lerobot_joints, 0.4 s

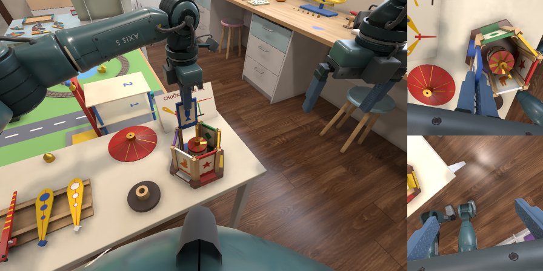R joints 106 61 -89 108 -77 101 -131, 419 -278 1013, 0 1 -100, 0 -100 -1, 110. L joints 90 14 -82 73 -93 97 -6, 526 38 940, 1 0 -100, -91 -41 -1, 4. Torso joints 331. Base. Camera 109 -1 1259, 68 -1 -73, -2 -100 0
{"right_j1.pos": 106.4, "right_j2.pos": 60.5, "right_j3.pos": -88.8, "right_j4.pos": 108.5, "right_j5.pos": -77.1, "right_j6.pos": 101.5, "right_j7.pos": -130.6, "right_grip.pos": 100, "left_j1.pos": 90.1, "left_j2.pos": 13.8, "left_j3.pos": -82.2, "left_j4.pos": 73.3, "left_j5.pos": -92.6, "left_j6.pos": 97.2, "left_j7.pos": -6.3, "left_grip.pos": 4, "t1.pos": 331.5, "forward.pos": 0.0, "left.pos": 0.0, "turn_left.pos": 0.0}

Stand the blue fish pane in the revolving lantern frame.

{"right_j1.pos": 106.4, "right_j2.pos": 60.5, "right_j3.pos": -88.8, "right_j4.pos": 108.5, "right_j5.pos": -77.1, "right_j6.pos": 101.5, "right_j7.pos": -130.5, "right_grip.pos": 100, "left_j1.pos": 84.5, "left_j2.pos": 14.1, "left_j3.pos": -85.3, "left_j4.pos": 73.6, "left_j5.pos": -96.5, "left_j6.pos": 91.4, "left_j7.pos": -6.4, "left_grip.pos": 0, "t1.pos": 331.5, "forward.pos": -0.3, "left.pos": 0.2, "turn_left.pos": 0.0}
